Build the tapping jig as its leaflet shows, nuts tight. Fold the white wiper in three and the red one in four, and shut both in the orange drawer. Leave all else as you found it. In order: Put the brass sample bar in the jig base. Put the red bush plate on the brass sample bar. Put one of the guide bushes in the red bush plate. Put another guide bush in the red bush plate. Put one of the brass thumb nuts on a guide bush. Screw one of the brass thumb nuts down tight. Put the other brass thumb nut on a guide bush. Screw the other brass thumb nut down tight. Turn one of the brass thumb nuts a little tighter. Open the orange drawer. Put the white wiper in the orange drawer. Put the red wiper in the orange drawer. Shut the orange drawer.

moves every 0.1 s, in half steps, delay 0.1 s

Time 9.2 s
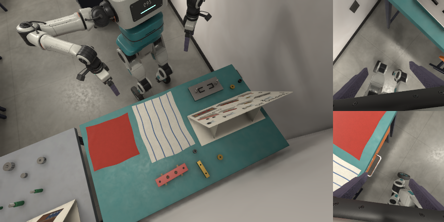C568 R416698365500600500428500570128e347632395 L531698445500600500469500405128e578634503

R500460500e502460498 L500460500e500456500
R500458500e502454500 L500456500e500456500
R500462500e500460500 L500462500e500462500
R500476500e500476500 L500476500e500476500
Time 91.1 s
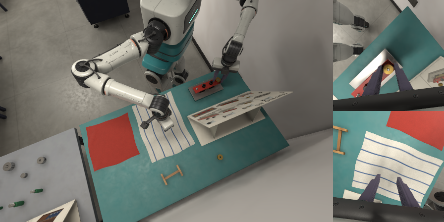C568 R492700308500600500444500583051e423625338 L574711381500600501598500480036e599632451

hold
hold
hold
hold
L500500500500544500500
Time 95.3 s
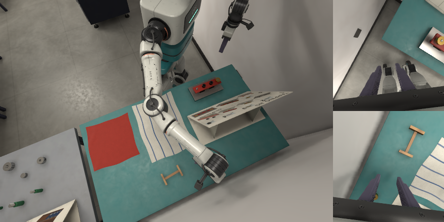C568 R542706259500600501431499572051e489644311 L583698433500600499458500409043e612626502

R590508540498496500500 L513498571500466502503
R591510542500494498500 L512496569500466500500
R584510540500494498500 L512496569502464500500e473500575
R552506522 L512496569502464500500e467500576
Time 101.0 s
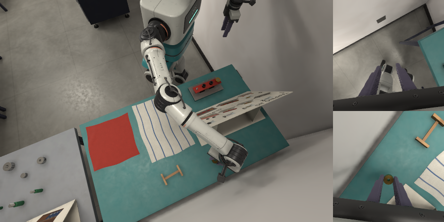C568 R554706264500600500417500556029e499628313 L588697461499600500507500400046e602628535

R399494466500468502500
R399492478500466502500
R402490492500464500500
R409490513500464500500
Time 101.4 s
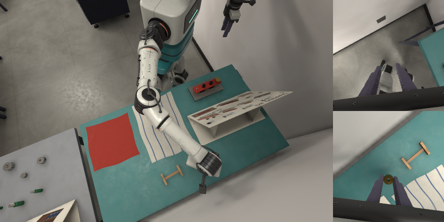C568 R531704258500600500405500532029e481628311 L588697461499600500507500400046e602628535

R415490534500464502500
R426490556500464502500
R434492575502464502500
R445492589502466502500
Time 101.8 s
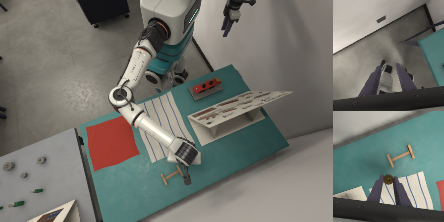C568 R513702268500600499400500504029e457633314 L588697461499600500507500400046e602628535

R455492597502468502500
R466492603502466502500
R479492606502466502500e452544535
R492492610502466502500e472532524
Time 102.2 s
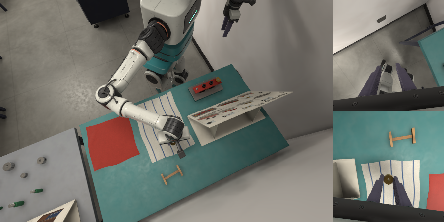C568 R504700289500600498403500478029e439644323 L588697461499600500507500400046e602628535

R504492609504466501500e479512517
R518494607504466501500e495492503
R532494606502468502500e510484490
R542496604502468502500
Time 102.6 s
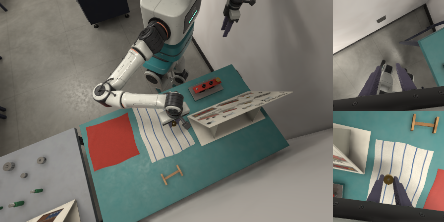C568 R507698313500600499412500453029e434648327 L588697461500600500507500400046e602628535

R549496600504468501500
R557498596504470501500
R560500594502470500500
R562502591502468500500
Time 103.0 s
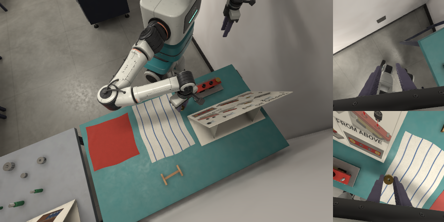C568 R518698334500600499426499433029e443641320 L588697461500600500507500400046e602628535

R564504591504468499500e608434467
R568506590504468501500e621430473
R571508585502468500500
R573510585502468500500
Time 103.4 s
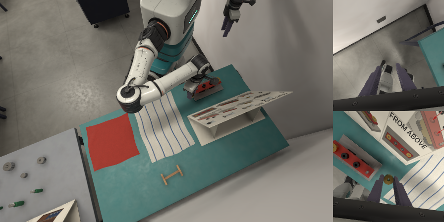C568 R532699353500600499445499417029e467627313 L588697461500600500507500400046e602628535

R570510579504472499500
R543506550504482499500
R514502519
hold
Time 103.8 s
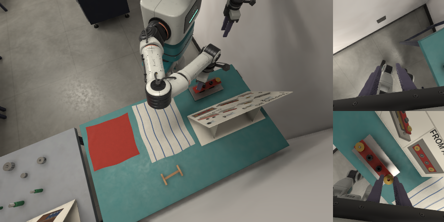C568 R544700366500600499461499408029e492619313 L588697461500600500507500400046e602628535

hold
hold
hold
R491512506
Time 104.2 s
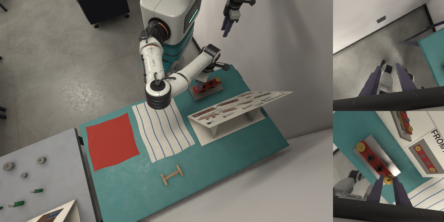C568 R544700366500600500460500408029e492619313 L588697461500600500507500400046e602628535

R482524510
R485524507e502502502
R495520503
R500510500
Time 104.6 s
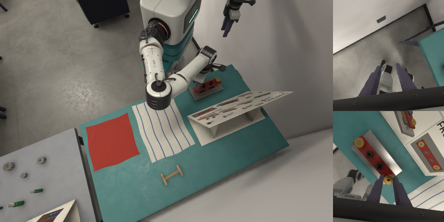C568 R541704367500600500460500408029e492620313 L588697461500600500507500400046e602628535

hold
R500500500
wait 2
R500502500
R500506500
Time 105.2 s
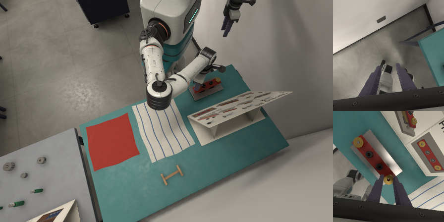C568 R541705367500600500460500408029e492621313 L588697461500600500507500400046e602628535

R500508500
R500508500500502500500
R500512500
R500516500
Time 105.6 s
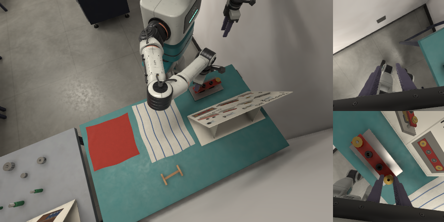C568 R541707367500600500460500409029e493621313 L588697461500600500507500400046e602628535

hold
R500502500
hold
hold
R500502500500542500500
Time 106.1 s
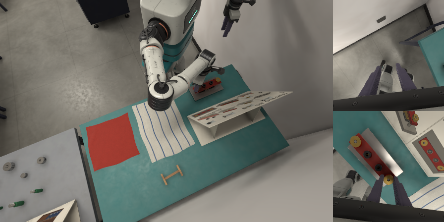C568 R541709367500600500459500409029e493622313 L588697461500600500507500400046e602628535

R500502500500586500500
R500502500500602500500e502498502
R500502500500604500500
R500502500500604500500
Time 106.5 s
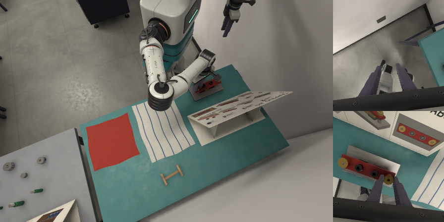C568 R541709368500600500414500449029e493622313 L588697461500600500507500400046e602628535

R500502500500604500500e502496502
R500502500500604500500
R500502498500604500500
R498502498500602500500
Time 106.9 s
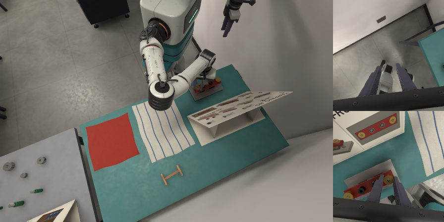C568 R542709368500600500403500526029e494622313 L588697461500600500507500400046e602628535

R498502498500602500500e500496502
R498502500500602500500
R498502500500604500500
R498502500500604500500
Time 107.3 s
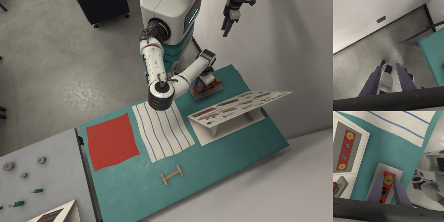C568 R542709367500600500450500587029e494622313 L588697461500600500507500400046e602628535

R496502501500602500500e500498500
R496502501500602500500
R496502501500602502500
R496502501500602502500e502496502
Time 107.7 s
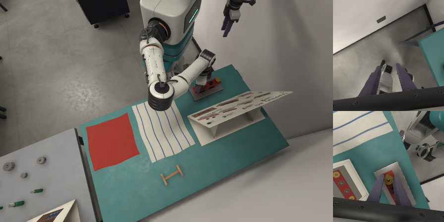C568 R542709367501600500526500596029e493622313 L588697461500600500507500400046e602628535

R496502503500602502500
R496502503500604500500
R496502503500604500500e500502498
R496502503500602502500
